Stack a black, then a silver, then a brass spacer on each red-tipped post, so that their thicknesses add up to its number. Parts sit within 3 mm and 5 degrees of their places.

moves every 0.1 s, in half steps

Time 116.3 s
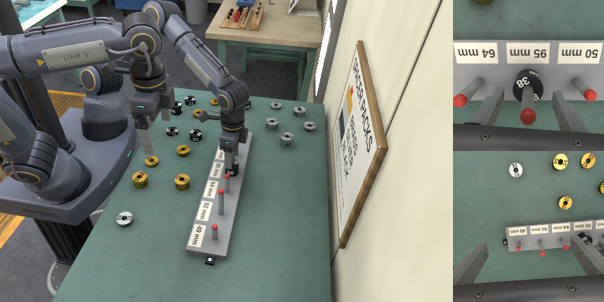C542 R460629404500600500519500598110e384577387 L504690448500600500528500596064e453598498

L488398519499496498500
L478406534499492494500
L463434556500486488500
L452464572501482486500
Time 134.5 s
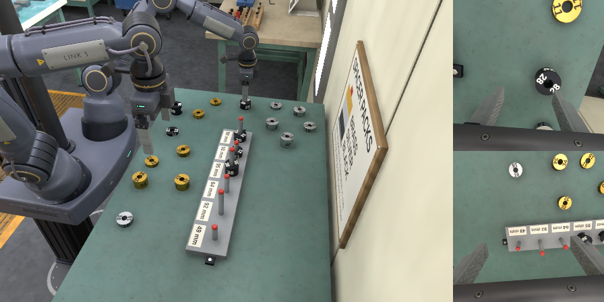C542 R460629404500600500519500598110e384577387 L520691539500600500510500599064e450597536

L506542550
L501522525
hold
L497498499
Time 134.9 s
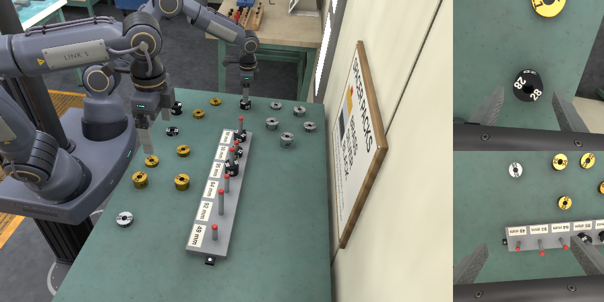C542 R460629404500600500519500598110e384577387 L520697546500600500509500600064e452600539

hold
L499502498
L499526498
L497550499500500500492
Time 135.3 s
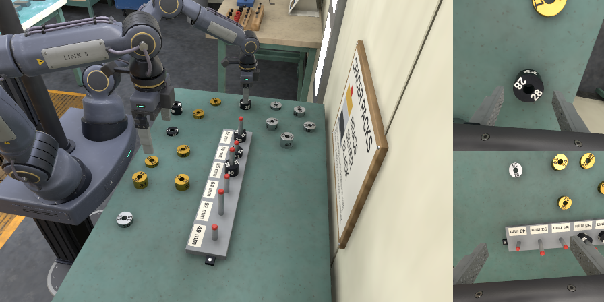C542 R460629404500600500519500598110e384577387 L521699546500600500509500600064e453601539

L497554499
L498540501
L497518499
hold
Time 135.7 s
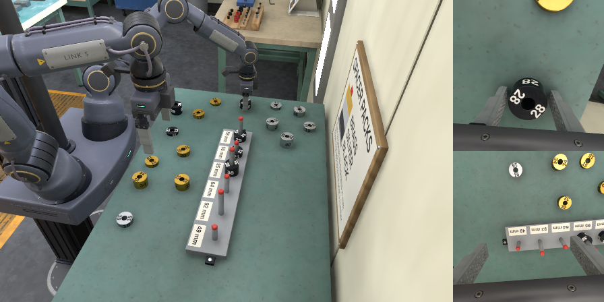C542 R461629404500600500519500598110e384577387 L521707546499600500509500600056e456605539

L499498498
L500498500499500498469
hold
L497498499
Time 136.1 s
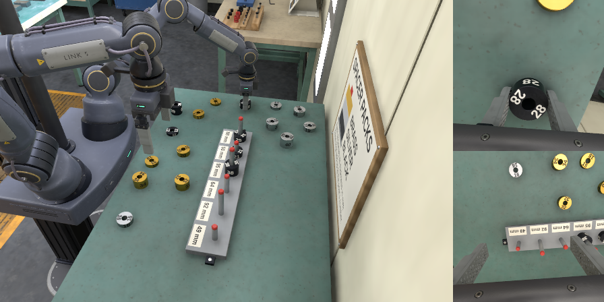C542 R460629404500600500519500598110e384577387 L521708546500600500509500600046e456605539

hold
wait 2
L497480499
L497458495
L495434475
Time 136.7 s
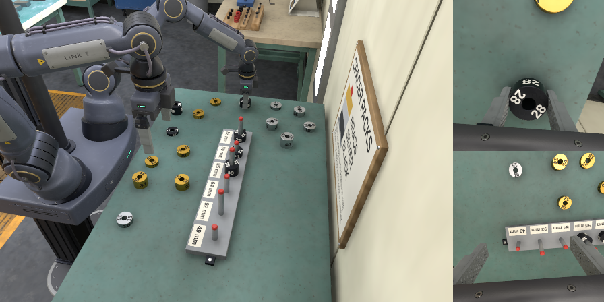C542 R461629405500600500519500598110e384577387 L520704546500600499509501600045e454603539

L490422452502502499500
L486426429
L484434414500504500500
L484442405498506501500
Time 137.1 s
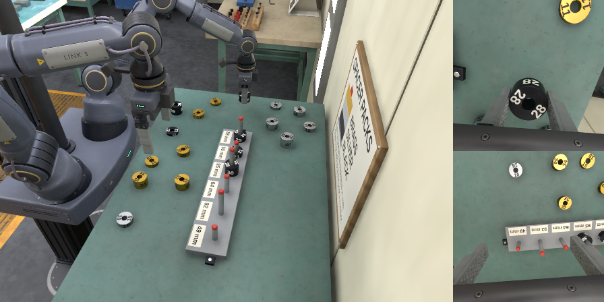C542 R460629404500600500519500598110e384577387 L518690533501600500511500599045e448595533

L483446403500506500500
L482446402500506500500
L481446400500506500500
L481448400500506500500
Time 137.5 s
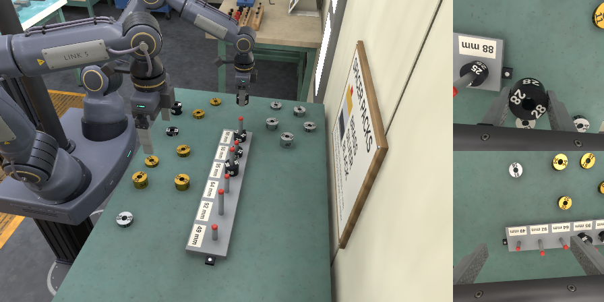C542 R460629404500600500519500598110e384577387 L515679513500600500515500599045e444589527

L482448402500506500500e491488473
L481448400498506501500
L481450404498506501500
L481448400500506500500
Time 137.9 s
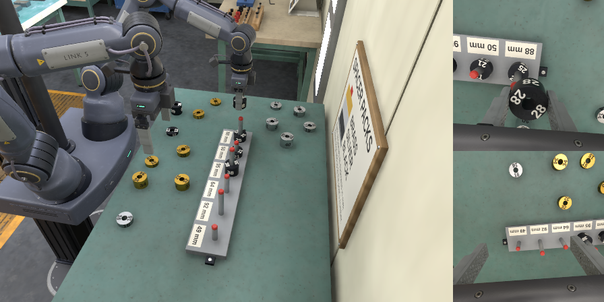C542 R460629404500600500519500598110e384577387 L511669492500600500519500598045e442587521

L481448400500506500500
L481452400500506500500
L481458397500508500500
L481468393500508500500
